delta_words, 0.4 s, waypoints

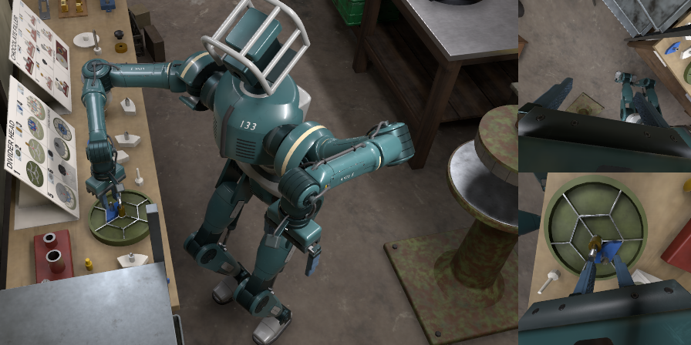R -389 1345 1121, 0 100 0, -60 0 -80, 33. L 110 1011 714, 0 100 0, -70 0 72, 110. Base. Camera 1426, 3 73 68, 100 -4 0

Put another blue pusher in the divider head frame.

R left 23 up 64 away 60 tipaway 0 L down 1 B500500500
